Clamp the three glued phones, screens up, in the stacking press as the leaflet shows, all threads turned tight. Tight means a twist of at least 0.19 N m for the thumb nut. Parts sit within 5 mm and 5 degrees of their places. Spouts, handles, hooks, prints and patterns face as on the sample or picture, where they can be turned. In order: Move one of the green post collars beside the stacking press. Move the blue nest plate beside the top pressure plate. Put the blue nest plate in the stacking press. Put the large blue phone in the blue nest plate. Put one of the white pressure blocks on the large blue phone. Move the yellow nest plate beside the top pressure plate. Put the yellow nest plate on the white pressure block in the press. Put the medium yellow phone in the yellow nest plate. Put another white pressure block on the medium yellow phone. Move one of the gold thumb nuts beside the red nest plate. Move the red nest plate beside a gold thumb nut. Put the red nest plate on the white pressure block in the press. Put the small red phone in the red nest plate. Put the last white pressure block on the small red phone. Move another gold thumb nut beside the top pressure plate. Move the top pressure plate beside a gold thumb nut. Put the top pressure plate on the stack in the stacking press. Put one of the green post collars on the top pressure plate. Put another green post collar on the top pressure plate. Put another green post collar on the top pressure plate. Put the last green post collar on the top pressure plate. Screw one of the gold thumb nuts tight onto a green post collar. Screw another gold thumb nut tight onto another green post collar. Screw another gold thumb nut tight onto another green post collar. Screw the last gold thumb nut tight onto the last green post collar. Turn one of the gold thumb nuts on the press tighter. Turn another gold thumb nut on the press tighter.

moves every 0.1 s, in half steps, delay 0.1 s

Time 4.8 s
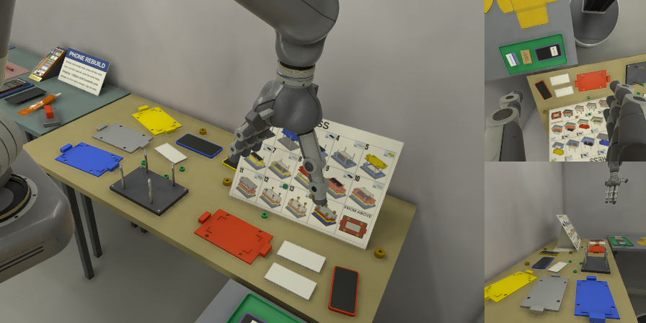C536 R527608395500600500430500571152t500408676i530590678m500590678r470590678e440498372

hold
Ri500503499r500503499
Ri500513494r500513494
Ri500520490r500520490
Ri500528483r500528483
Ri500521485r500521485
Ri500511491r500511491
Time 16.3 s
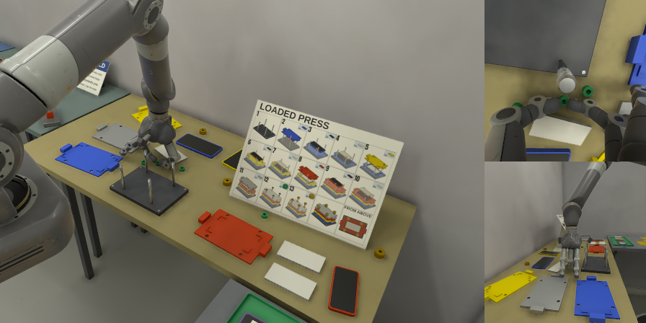C536 R444697514492600503410492543010t500480658i530615665m500514660r470615665e451553448

R501492498t500506497i500493505r500493505
R502480497i500494504m500490495r500494504
R509468494502502501500t500507497i500494504m500489494r500494504
R518462491503504502500
R536470484502506504500t500508496i500496502m500487493r500496502
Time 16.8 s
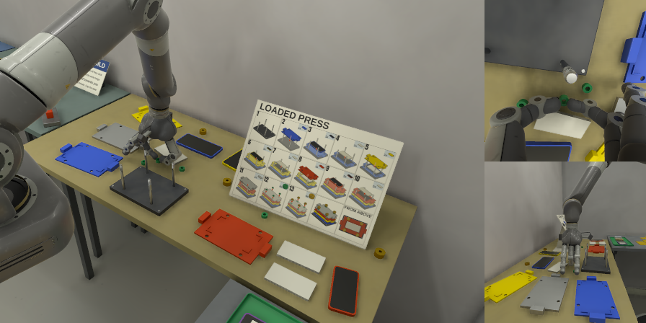C536 R446691513492600505411491544010t500480658i530605671m500513660r470605671e453548444

R552484475504510505500t500509495i500496502m500486492r500496502
R572492467504514508500i500496502m500485492r500496502
R585492459504516508500t500510495i500495503m500485491r500495503
R591492456506518509500i500494503r500494503
R589492457505518511500
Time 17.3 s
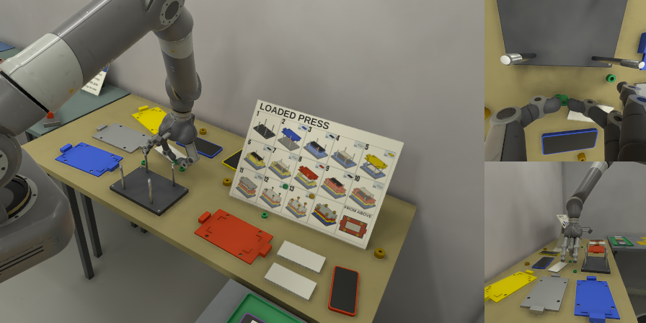C536 R466688504487599511418483555009t500481658i530599675m500513660r470599675e467545432

R578494462505516511500
R566498468504512508500
R548510477502508504500i500498501m500484491r500498501
R532522486500506503500
R516526494
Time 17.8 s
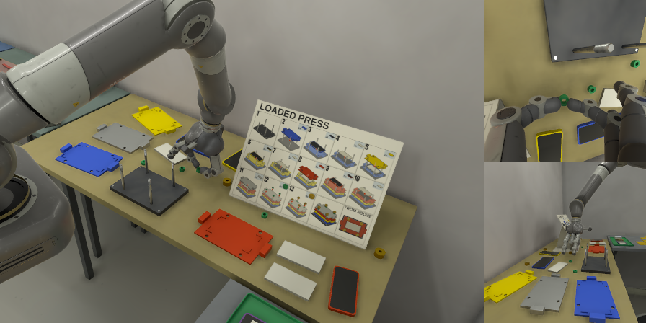C536 R482689496482597515426476563009t500481658i530595676m500513660r470595676e479549421

R505522496
R500512500
R500506500
R500502500
hold
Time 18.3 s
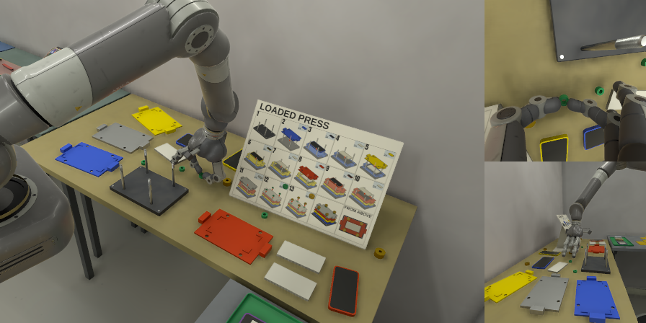C536 R482692496482597515426476563009t500481659i530595676m500513661r470595676e479552421

hold
hold
R500508500
R500514500
R500518500
R499516502502502501500
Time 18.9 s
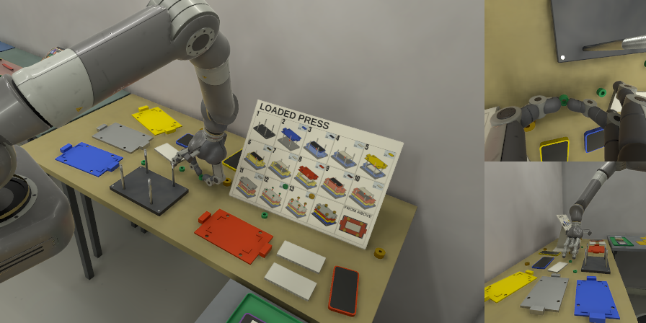C536 R482695496482597515426476563009t500481659i530595676m500513661r470595676e480554422

R500510500
R500502500500500500500
hold
hold
Rt500507496m500488493
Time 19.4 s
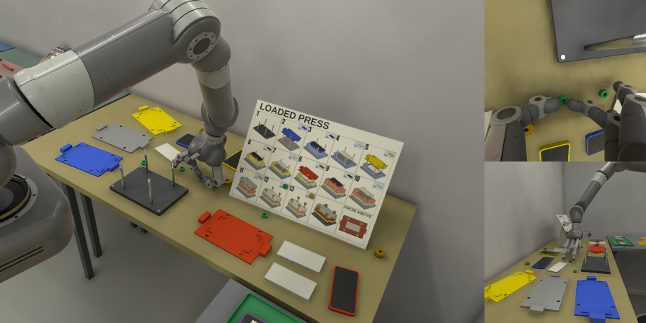C536 R482696496481597515426476563009t500481659i530595676m500513661r470595676e480555422

Rt500503499m500496498
Rt500499500m500501500
Rt500498500m500502500
Rt500496500m500504500
Rt500492500i500510495m500510500r500510495
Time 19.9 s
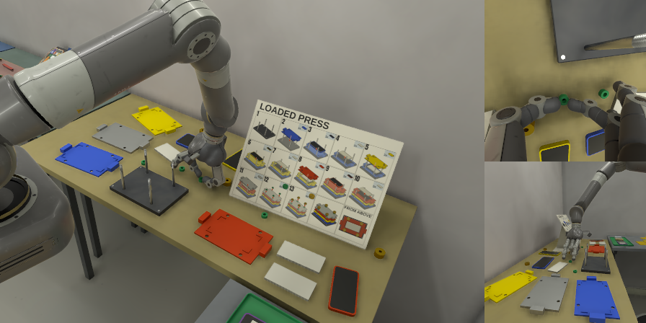C536 R482696496481597515426476563013t500479659i530595676m500515661r470595676e480555422

Ri500517491m500510500r500517491
Rt500496499i500517490r500517490
Ri500515490r500515490
Ri500512491r500512491
Ri500510491r500510491
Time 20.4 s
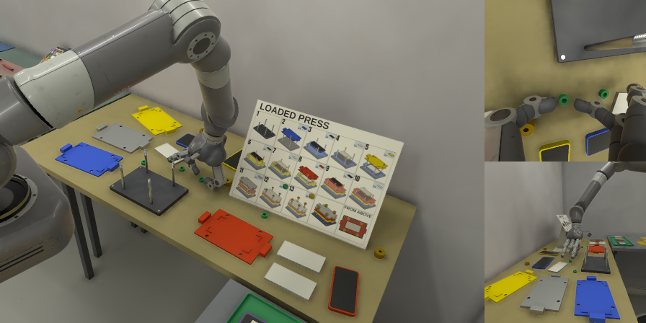C536 R482696496481597515426476563028t500473657i530618663m500525661r470618663e480555422

Ri500507494r500506494
Rr500504496
Rr500503498
hold
hold
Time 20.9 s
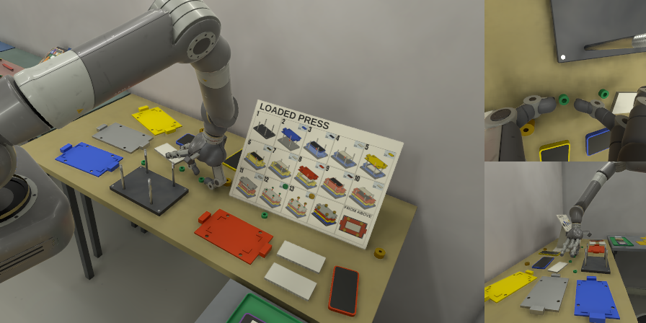C536 R482696496481597515426476563029t500473658i530625657m500525661r470625656e480555422

R500490500
R500476500
R500454500
R500438500
R501430498
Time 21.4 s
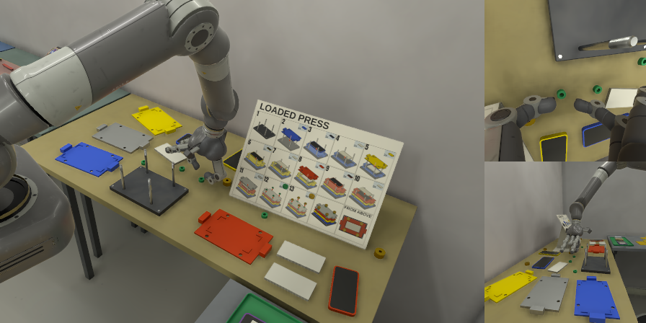C536 R482687496481597516426476563029t500473658i530625657m500525661r470625657e479548420

R501432498
R500448500
R500470500
R500488500
R500496500
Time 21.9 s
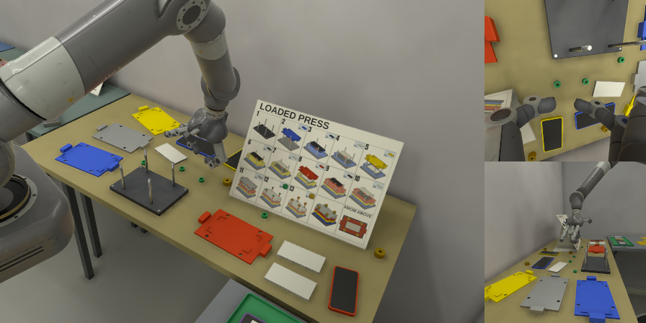C536 R482675496481597516426476563029t500473658i530625657m500525661r470625657e476540416

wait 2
B500500501
B500500509
B500500525
R496500502 B500500542
B500500555
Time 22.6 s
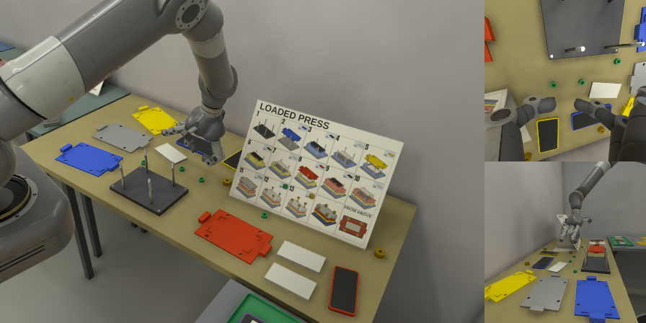C536 R478675498481597515424475561029t500473658i530625657m500525661r470625657e474540418

R496500502 B500500562
B500500565
B500500562
B500500555
B500500543
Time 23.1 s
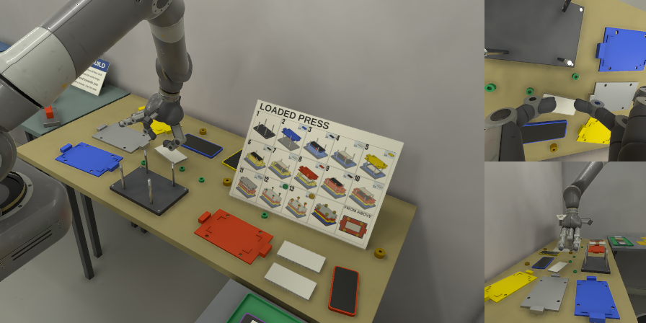C536 R440675515478597509412476540029t500473658i530625657m500525661r470625657e455540438

B500500527
R504500498 B501500511
R506500499 B510500501
B526500499
B540500500
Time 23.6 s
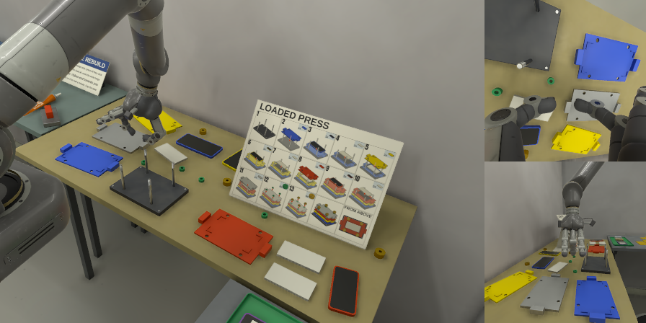C536 R431675520477597508409476534029t500473658i530625657m500525661r470625657e454540445

B549500500
B550500500
B544500500
B532500500
B517500500
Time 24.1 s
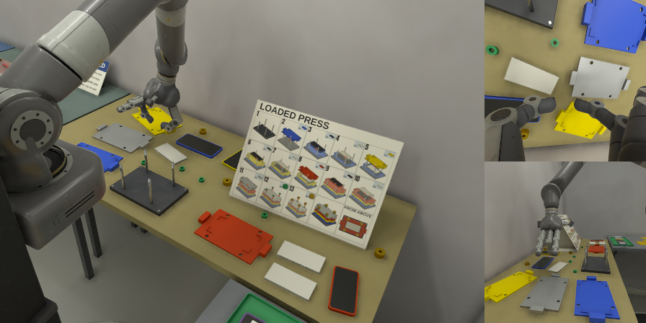C536 R442676543477597508409476534029t500473658i530625657m500525661r470625657e464540467

hold
hold
hold
hold
hold
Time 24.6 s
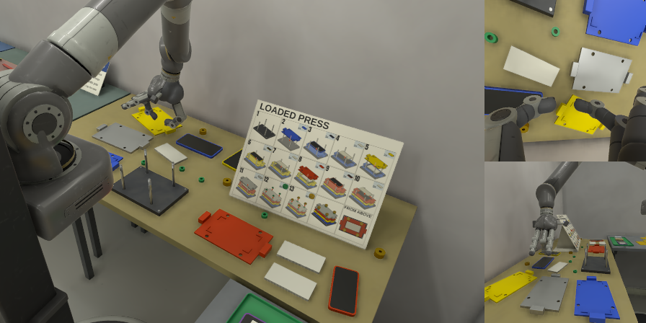C536 R443675545477597508409476534029t500473658i530625657m500525661r470625657e464540468

hold
hold
hold
Rt500500501
Rt500490511m500510509
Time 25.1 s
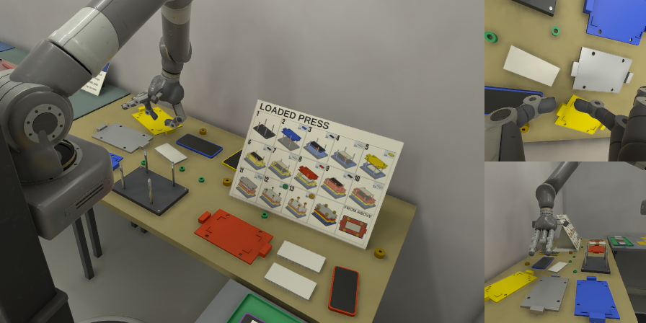C536 R443675545477597508409476534029t500473658i530625657m500525661r470625657e464540468

Rt500469520m500532518
Rt500452519m500550518
Rt500449508m500552507
Rt500467501
Rt500480497m500516497
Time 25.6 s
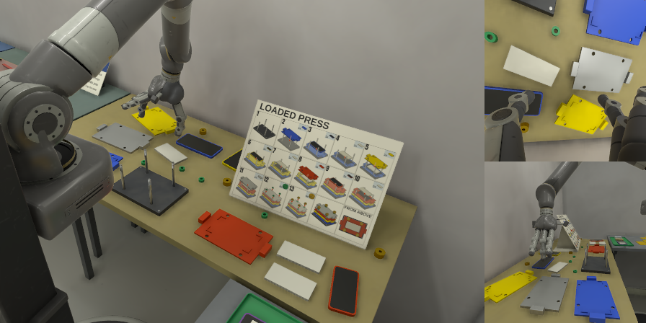C536 R443675545477597508409476534144t500418679i530625657m500585679r470625657e464540468

Rt500490497m500506499
Rt500494498
R500496500t500503499m500494500
R500488500t500510499m500488500
R498480496500504500500t500511500m500489500
